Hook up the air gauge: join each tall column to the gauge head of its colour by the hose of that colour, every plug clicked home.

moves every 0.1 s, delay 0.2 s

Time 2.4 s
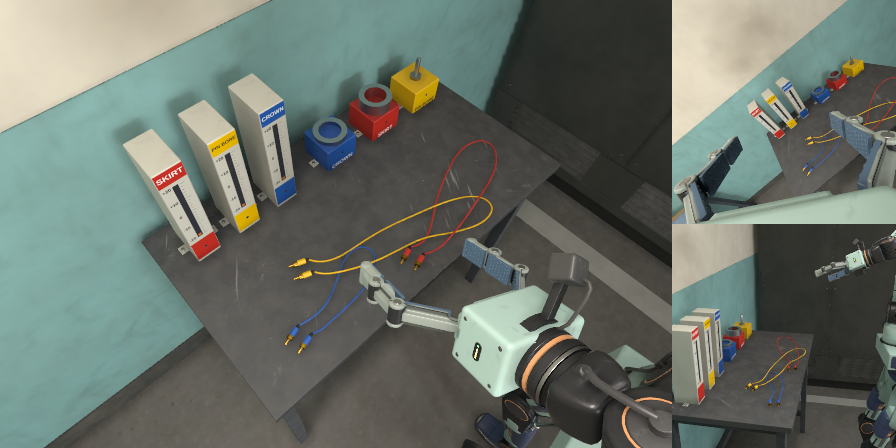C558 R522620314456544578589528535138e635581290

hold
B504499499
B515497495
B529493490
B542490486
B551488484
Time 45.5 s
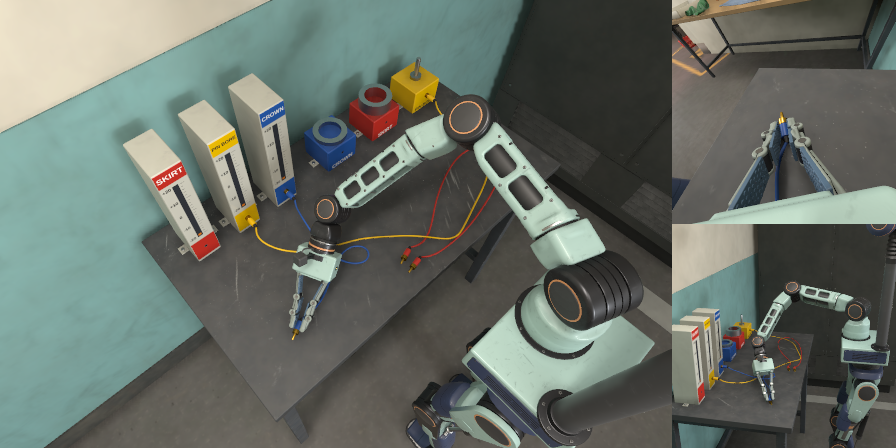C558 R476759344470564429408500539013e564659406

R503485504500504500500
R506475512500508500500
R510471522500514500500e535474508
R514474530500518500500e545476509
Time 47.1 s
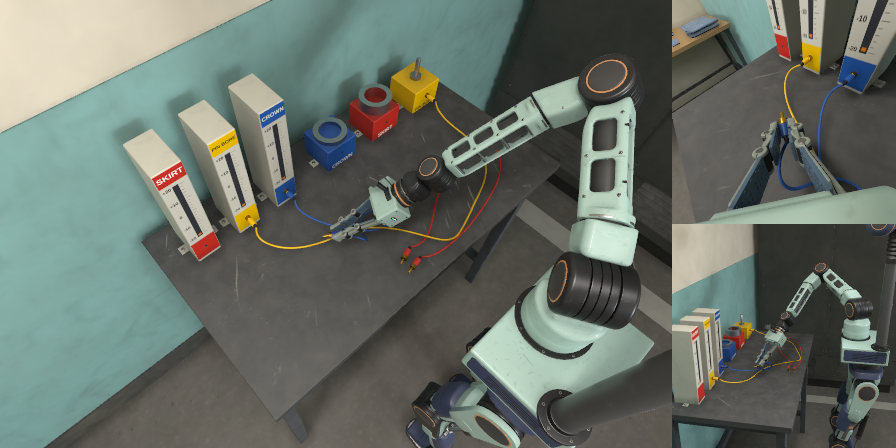C558 R503741400424564495494500600013e624640406

R521505545501524499500e516505497
R521506544501524499500e511505498
R520507544500524500500e508508500
R518507544500523500500e505511502
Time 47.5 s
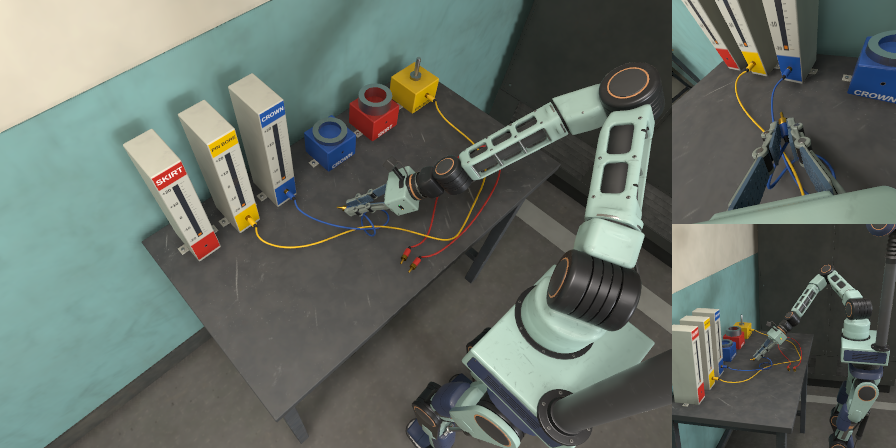C558 R513743419427565523530500595013e632643404

R515506543500522500500e499511503
R512506541500522500500e493510505
R507506538501520499500e487510508
R501505534501517499500e483510509
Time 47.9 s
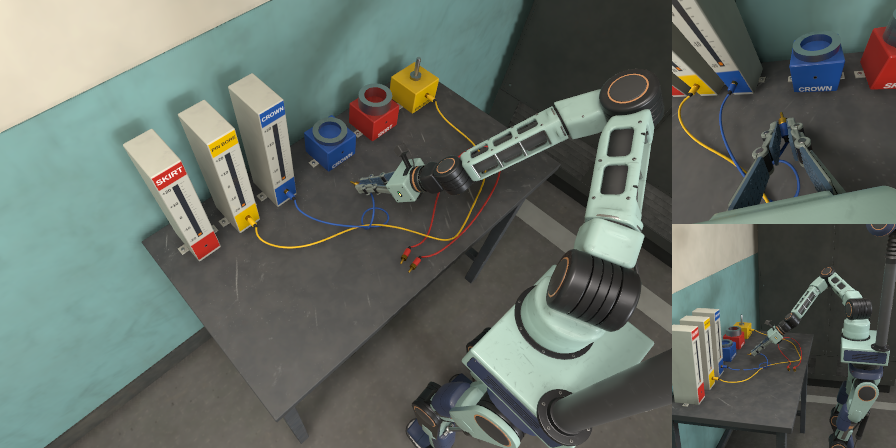C558 R520746438439565545560501580013e633648406

R497503527500513500500e483507507
R495501518500509500500
R496500511500505500500
R497500505500502500500
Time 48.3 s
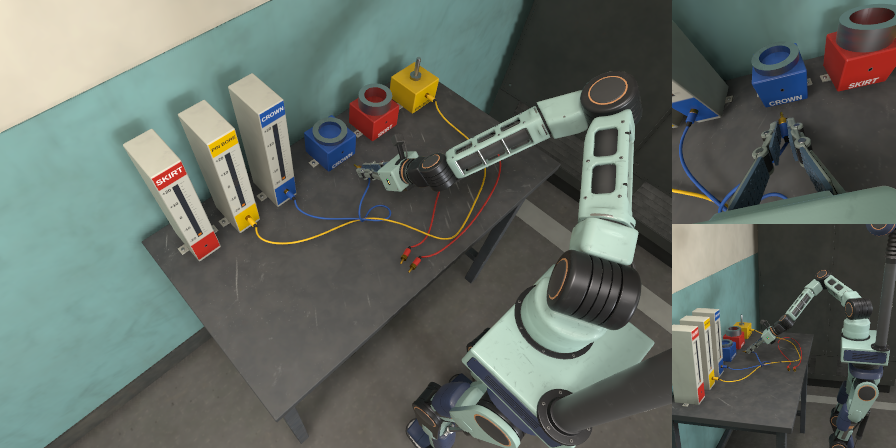C558 R520748450450565557575500566013e626651409

R499500502
hold
R500500500
hold
hold
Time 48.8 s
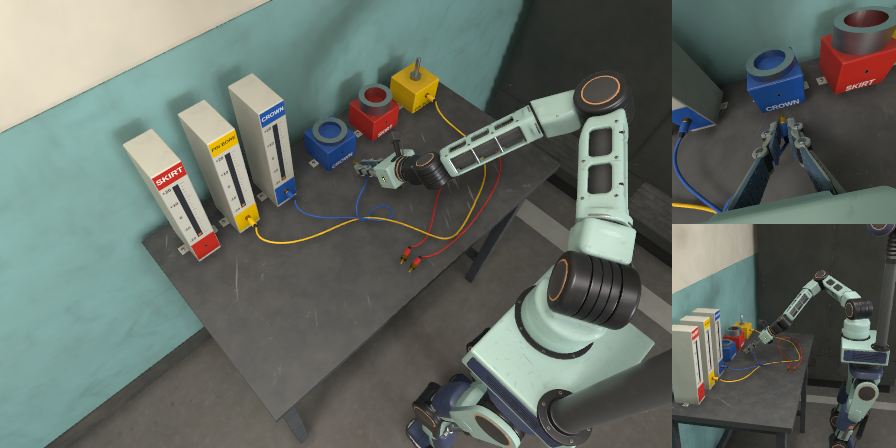C558 R519748451451565558576500565013e625651409

R496500505
R493501509501500500500
R490502512
R488501514501500501500
R489501513
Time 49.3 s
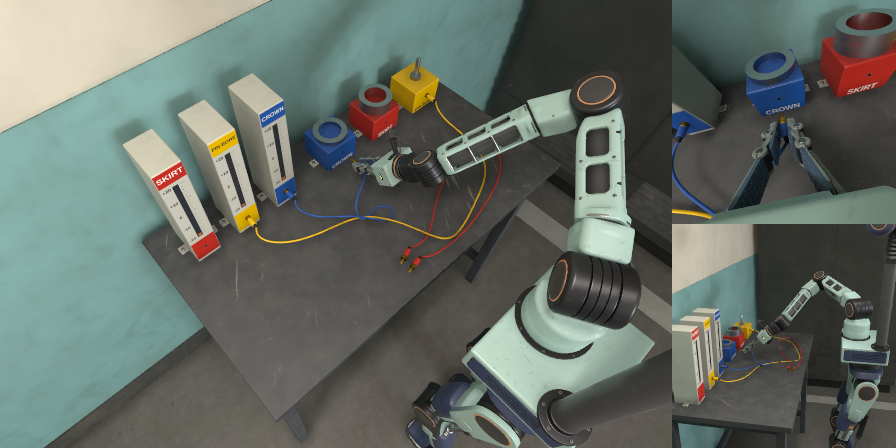C558 R516749455451565558576500565013e622652410

R491501511
R493500509
R494499508
R492499510501500500500
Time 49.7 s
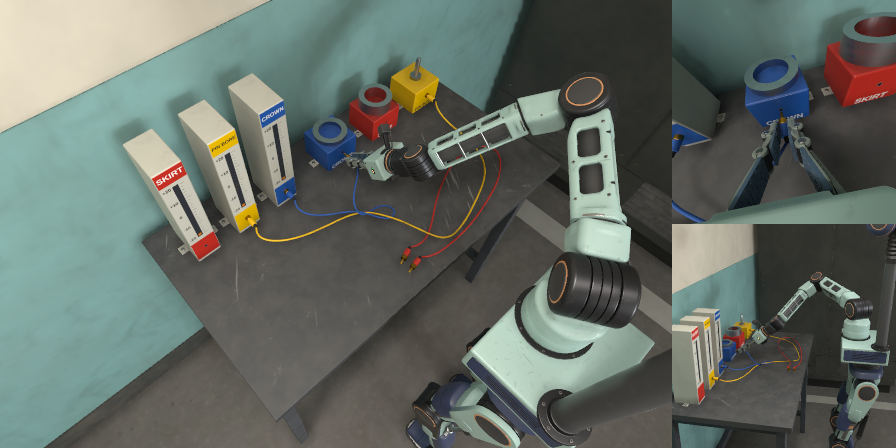C558 R512749460451564558576500565013e618653411

R491498512502500501500
R490497514
R490497515503500502500
R489497516
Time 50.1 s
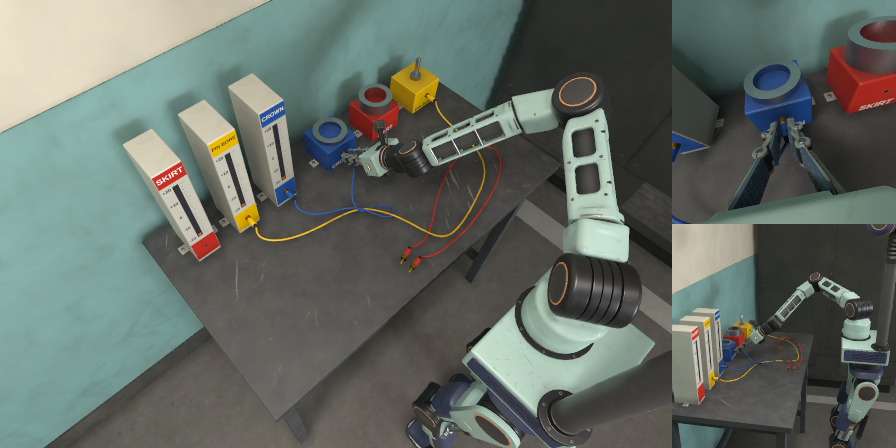C558 R510749463450564558576500565013e615653412

R491496515
R490496515
R491497514
R494498510503500502500
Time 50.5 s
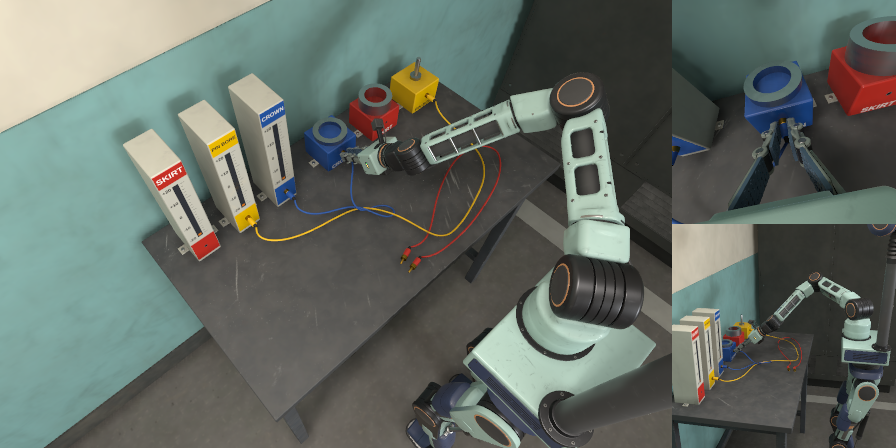C558 R509749463451565558576500565013e614653412

R498498505502500501500
R500499501501500500500
R501500499500500500500
R501500498
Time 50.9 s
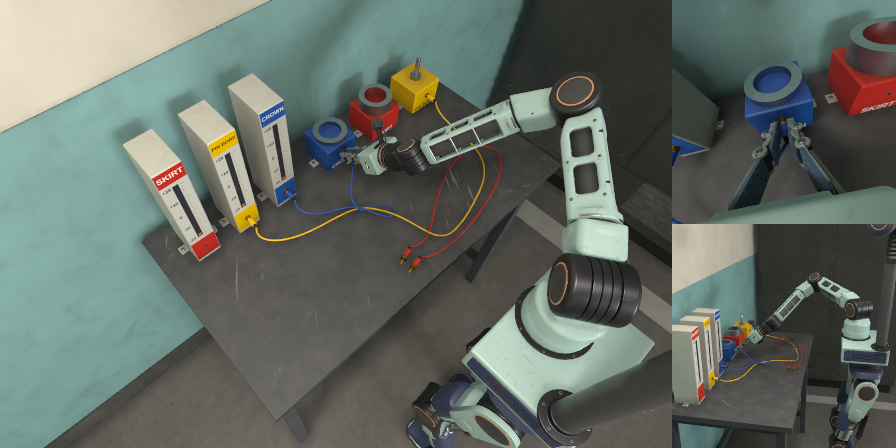C558 R509749463451564558576500565013e615653412

hold
hold
R501500498499500500512
R501500499
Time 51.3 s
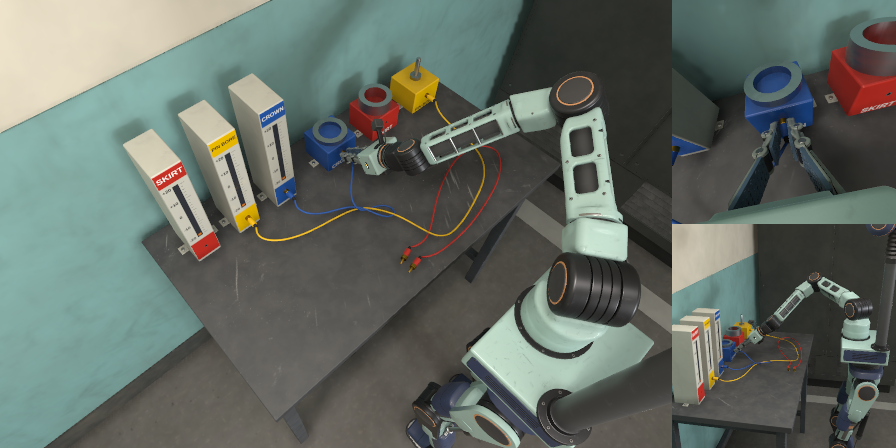C558 R509749463450564558576500565013e615653412

hold
hold
R501498499
R503494497
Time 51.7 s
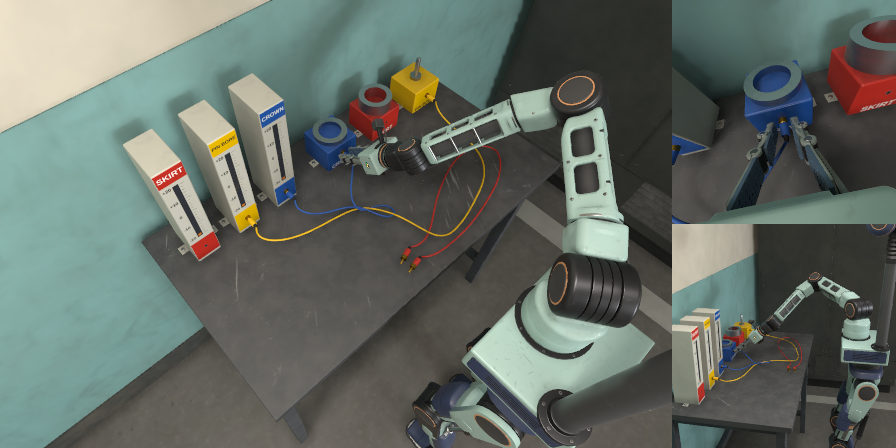C558 R510749463450565558576500565025e615653412

R507487491500497500500
R513479484500492500500
R519475479500486499500
R523479475500480499500
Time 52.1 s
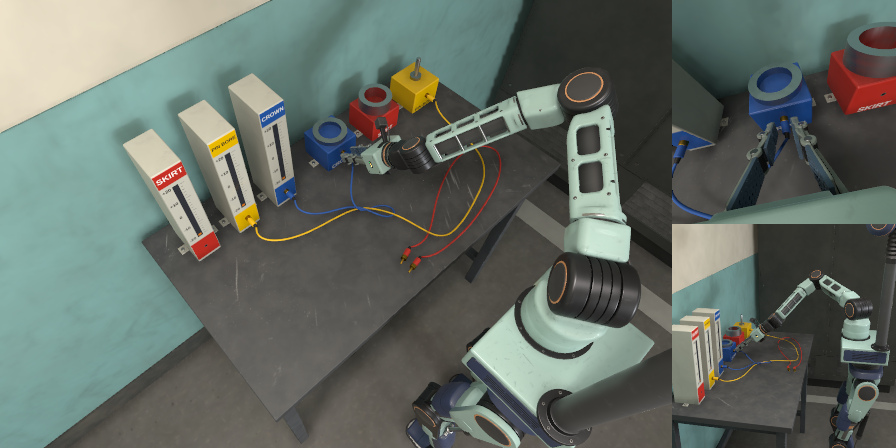C558 R513743459447565555573500569025e620647409

R524485473500476499500
R524492474499474500500
R523496474499473499500
R523499475499472499500
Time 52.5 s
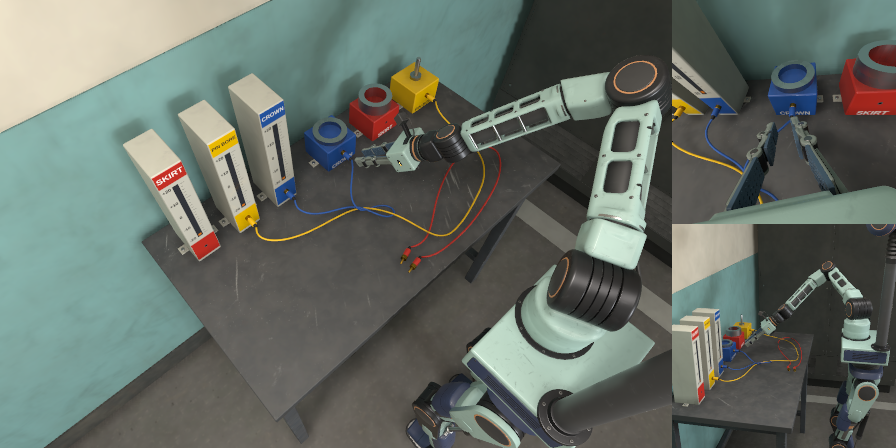C558 R522736448433565535546500589025e634636401

R522501476499472499500
R523503477500473499500
R523504476500473499500
R523505476499473499500
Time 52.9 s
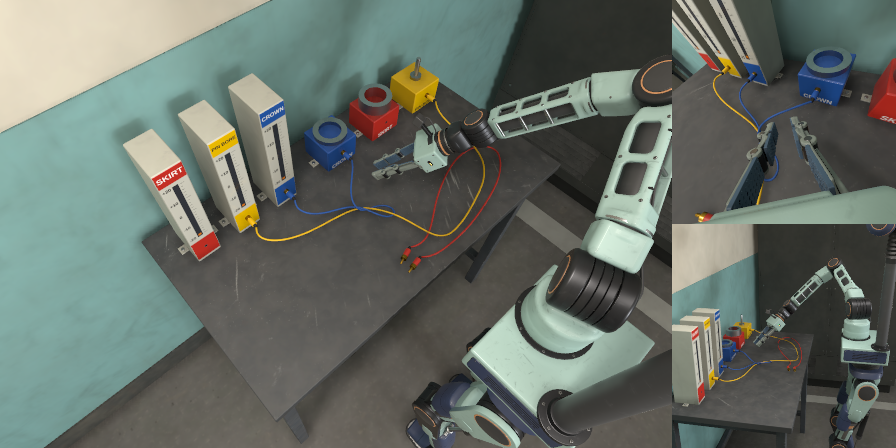C558 R532736437425566506508499600025e640632396

R523507476499472499500
R523509476500472499500e499512506
R523510477500473499500
R523511477500474499500
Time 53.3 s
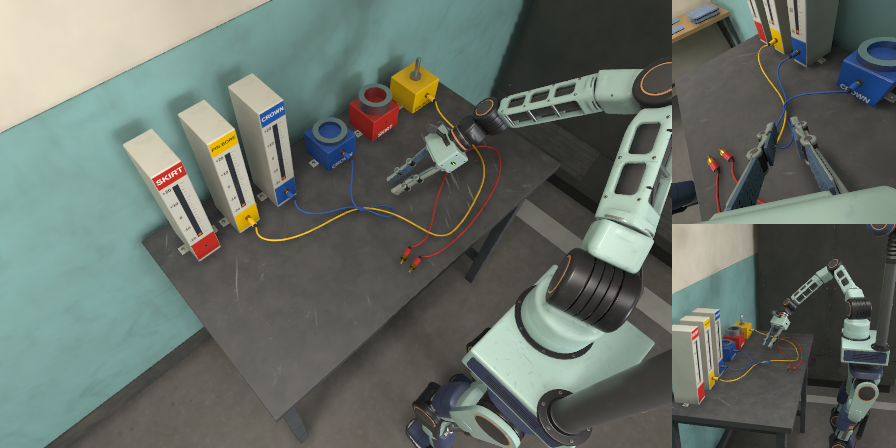C558 R542739427430567476467500594025e640635398

R522512476500473499500
R519513476500473499500
R516513476500475499500
R512513476500477499500
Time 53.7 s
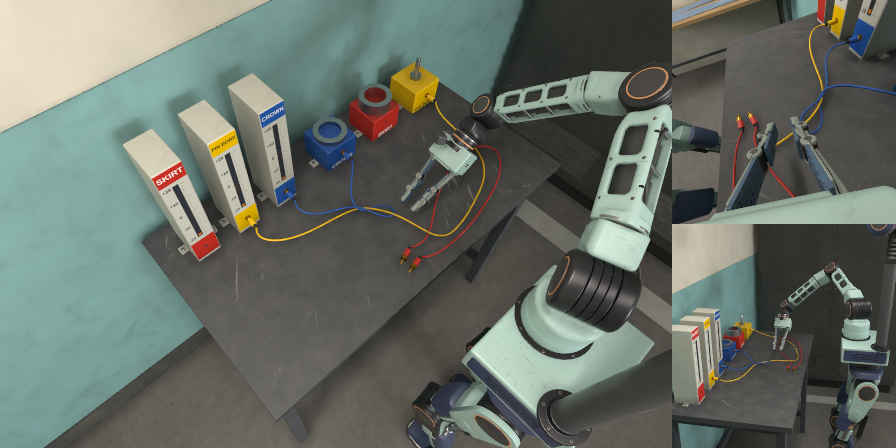C558 R551744416445568451433500574025e637640402

R507512479500481499500e487510509
R502510484500487499500e489508507
R499507490500493500500
R498503494500497500500
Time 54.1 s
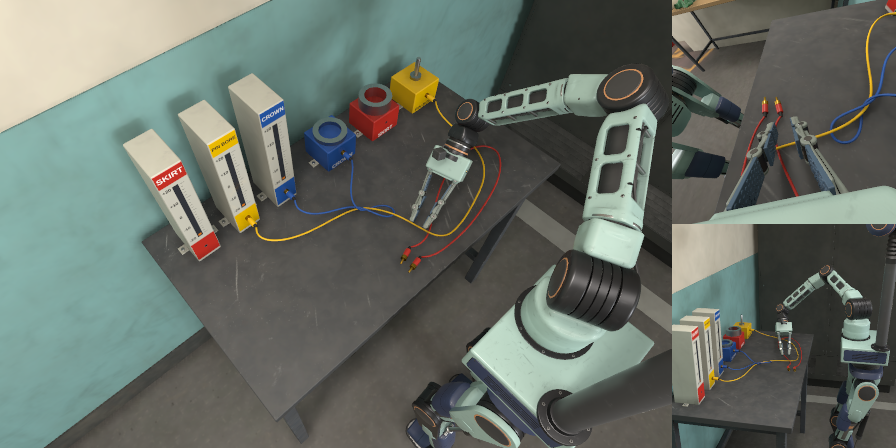C558 R555749407461568438415500553025e631644405

R499501498500499500500
hold
hold
hold
R498501497
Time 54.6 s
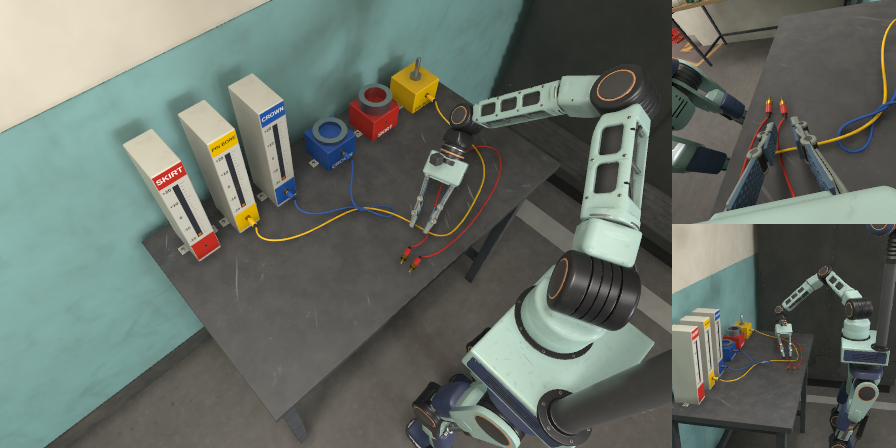C558 R554750406463568437414500550025e630644406

R496502493
R492504486
R488506480
R486508478500500499500
R487510479
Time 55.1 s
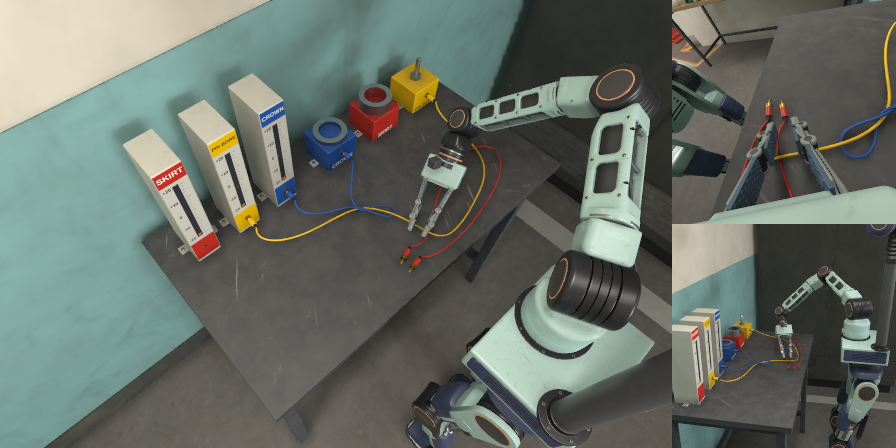C558 R552751401463568437414500550025e629644406

R490512484e498507503
R494513489
R497512494
R498509497
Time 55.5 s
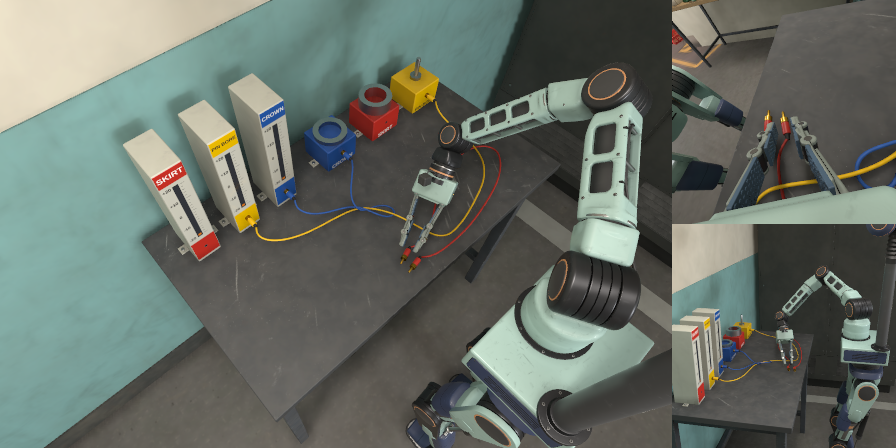C558 R546756393464568437414501550025e627646408

R499506500
hold
hold
R501501500500501500500
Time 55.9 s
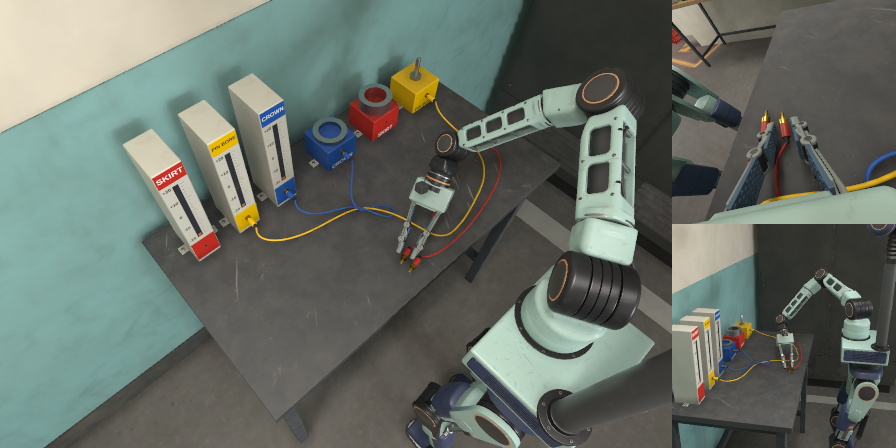C558 R546759392464568436414501550025e626648408

R501503500
R500505501
R500500500
hold
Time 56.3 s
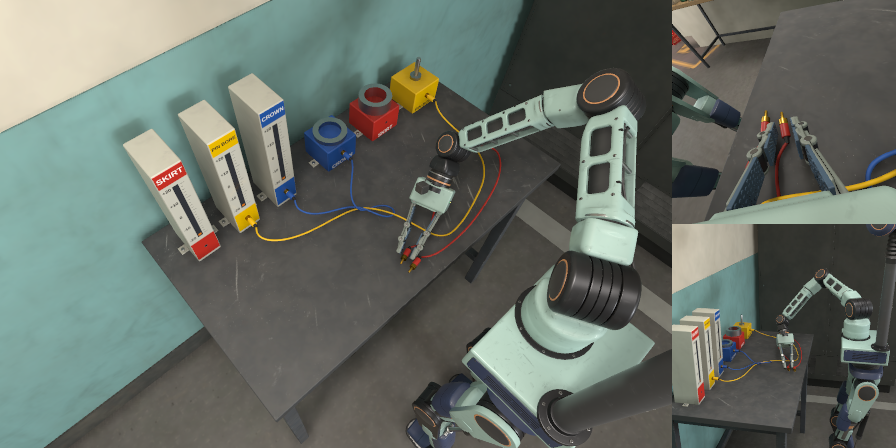C558 R546759392463568436414500551025e626649408

hold
hold
hold
hold
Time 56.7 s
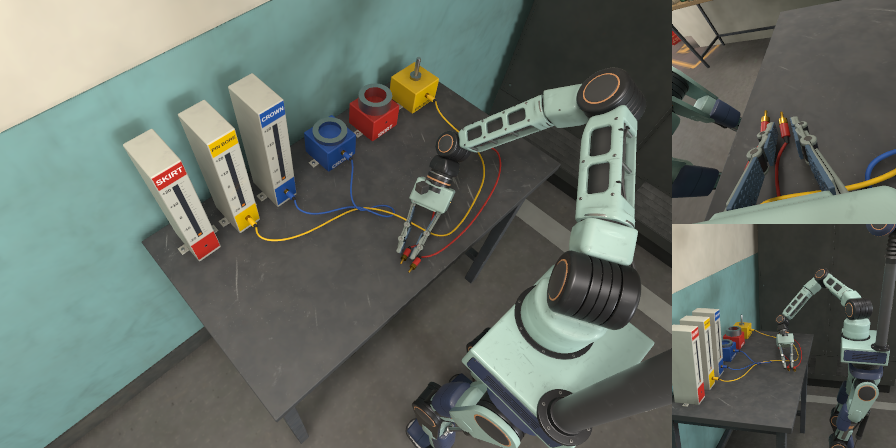C558 R546759392463568437414501551025e626648408

R501500500500500500475
hold
hold
hold
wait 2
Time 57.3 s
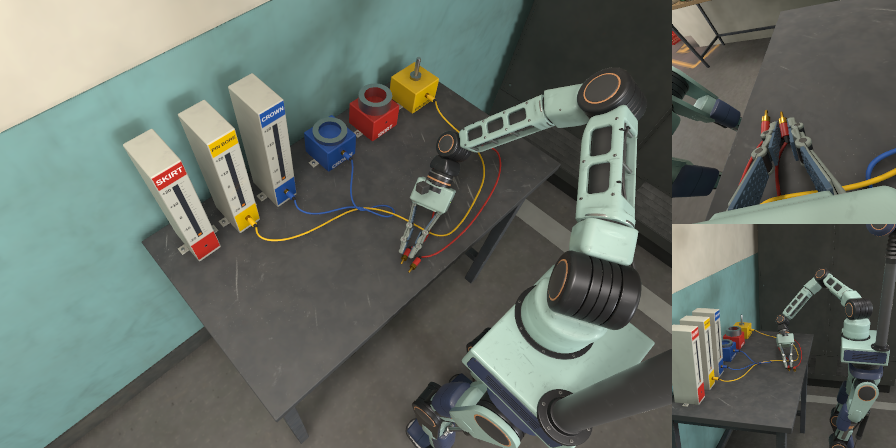C558 R546759392463568437414501551014e626648408

hold
hold
R500499501
R500495501
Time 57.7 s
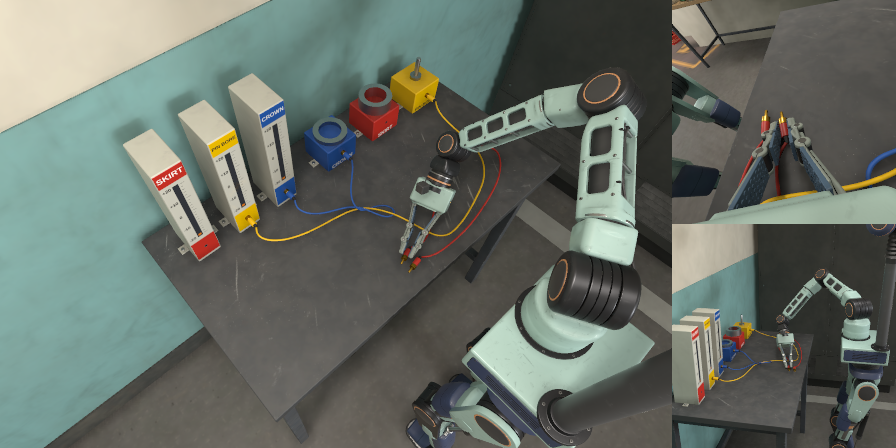C558 R546759392463568437414501551013e626648408

R500487503500503500500
R501476508500508500500
R502470516500513500500
R503472526500518500500
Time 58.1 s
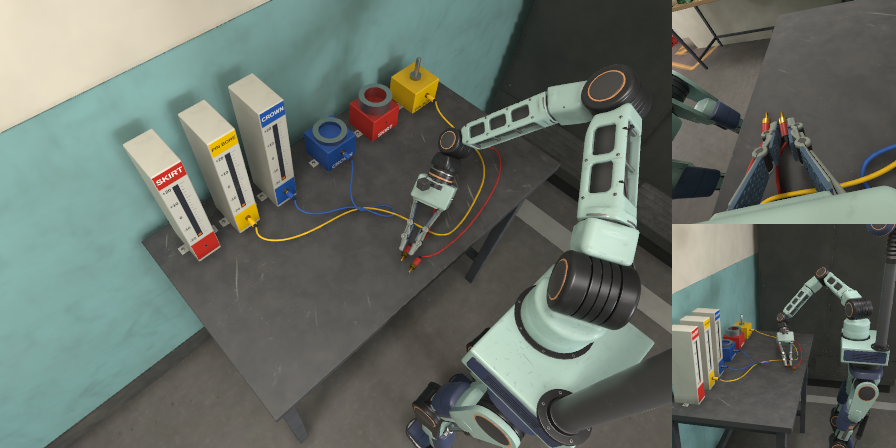C558 R546753394460568439417501556013e629643406

R504479533500521500500e526487484
R505485537500524501500
R505490538500525501500
R505493539500525500500
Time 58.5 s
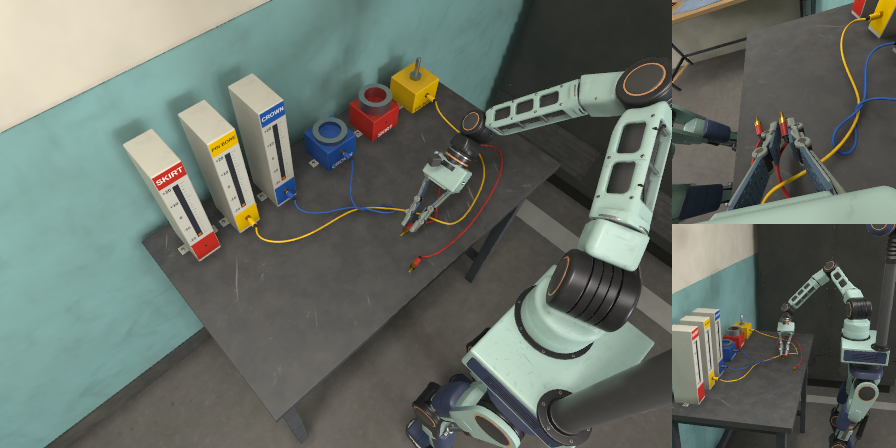C558 R548744407443569454438501578013e639636399

R505495539500524500500
R505497540500525500500
R506499539501525500500
R506500540501525500500
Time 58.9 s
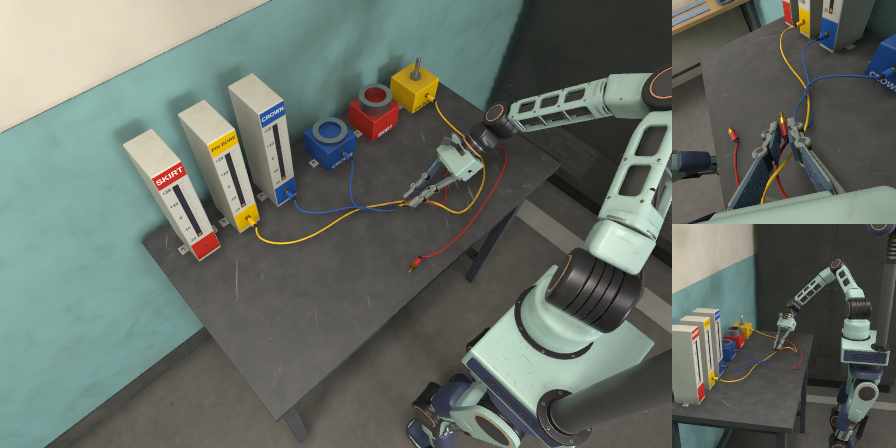C558 R550741424430568478471501596013e645634394

R506501540501525500500
R506503540501525500500
R505505540500525500500
R506506540500525500500
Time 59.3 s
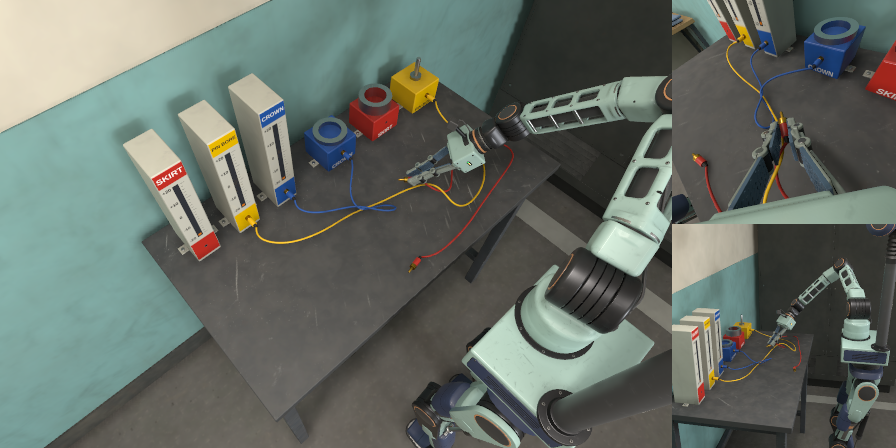C558 R553742442428569506508500600013e649633392

R506507540501525500500
R504507539501524500500
R502508539500524499500
R500508539500523499500
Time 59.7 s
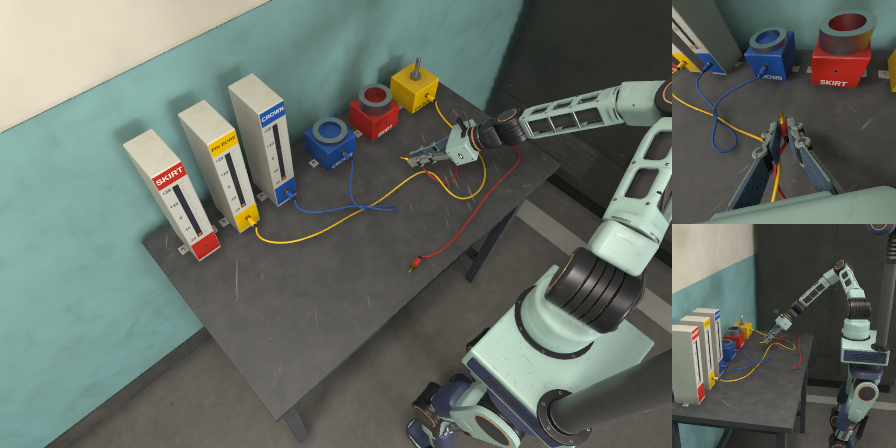C558 R556745459434569532544501590013e649637393

R497507536501521500500
R493505532501518500500
R491504527501514500500e480505513
R491502519500509500500e481501510
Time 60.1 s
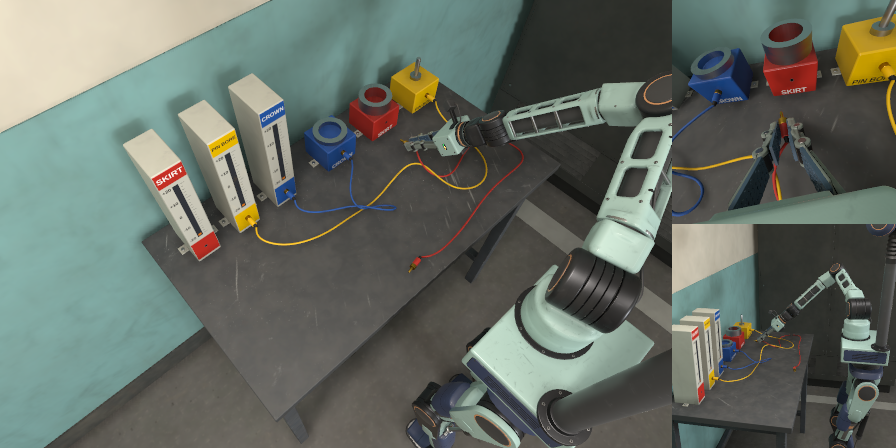C558 R555748475448569550570500572013e644642399

R493501512500505500500
R497500505
R498500502
hold
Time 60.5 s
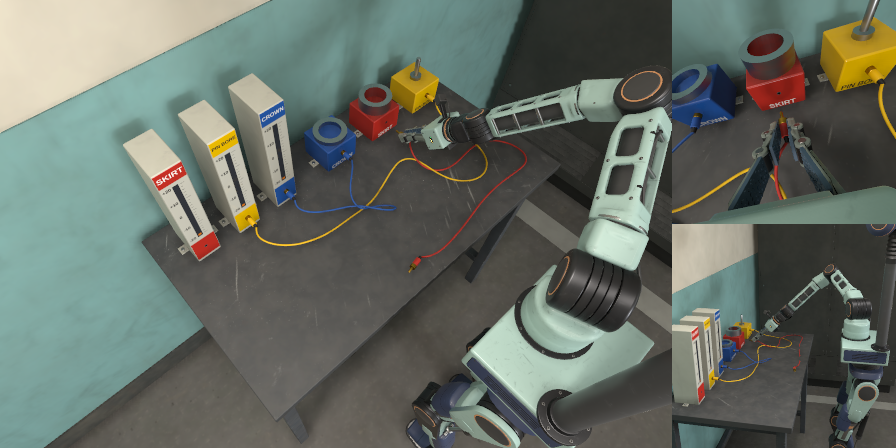C558 R553749481453569555576500565013e638642402

hold
hold
R497500504500501500500
R493500508500501499500
R490500512
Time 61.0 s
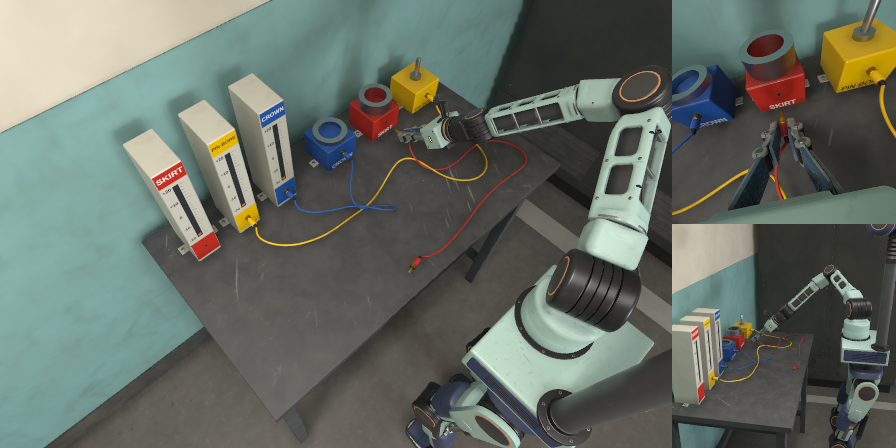C558 R552749481453569555576500565013e637643402

R489499514499500499500
R490500512
R492501510
R494500509
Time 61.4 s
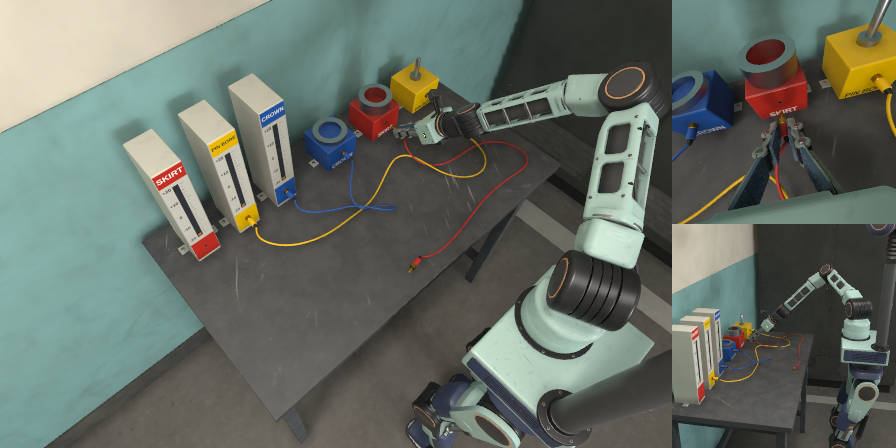C558 R548749487454570554576500565013e628641405

R494499508
R491498509501500501500
R489499511
R487498513502500501500
